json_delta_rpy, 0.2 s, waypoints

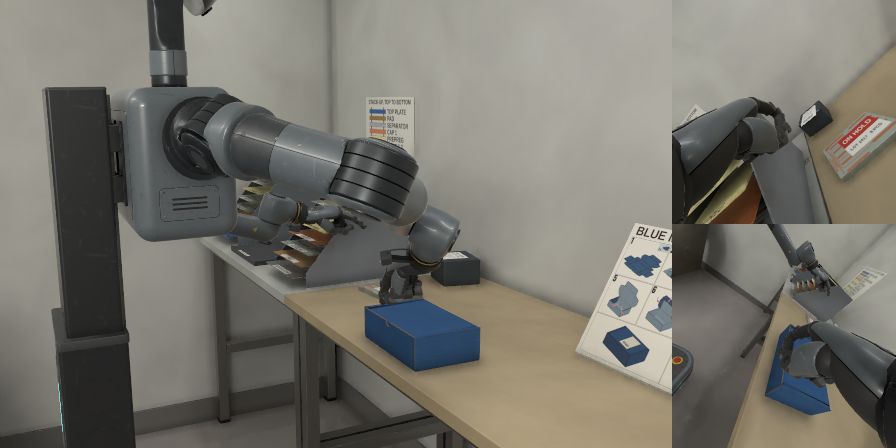R 441 -117 933, 2 13 -99, 13 98 13, 0, tips 35 77 94, 30 110 121, 6 40 65, -13 38 59. L 598 500 952, 58 10 -81, -82 9 -57, 0, tips 35 -77 95, 29 -109 121, 6 -40 64, -13 -38 60. Base. Camera -190 -1277 1344, 39 90 -18, 92 -40 -2

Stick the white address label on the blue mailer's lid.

{"right": {"position": {"x": 0.7, "y": -0.4, "z": 0.7}, "thumb": {"thumb_x": 0.0, "thumb_y": -0.6, "thumb_z": 0.0}, "index": {"index_x": 0.3, "index_y": 0.2, "index_z": -0.1}, "middle": {"middle_x": 0.0, "middle_y": 0.1, "middle_z": 0.8}, "ring": {"ring_x": 0.2, "ring_y": 0.1, "ring_z": 0.0}}, "left": {"position": {"x": -0.5, "y": -0.1, "z": 0.6}, "rotation": {"roll": 0.0, "pitch": 0.0, "yaw": -0.1}, "grip": 0.05, "thumb": {"thumb_x": -4.0, "thumb_y": 35.1, "thumb_z": 25.9}, "index": {"index_x": 0.0, "index_y": 1.0, "index_z": 1.0}, "middle": {"middle_x": 0.0, "middle_y": -5.0, "middle_z": 31.0}, "ring": {"ring_x": 1.0, "ring_y": 4.0, "ring_z": 16.0}}, "base": {"forward": 0.1, "left": 0.0, "turn_left": 0.0}}
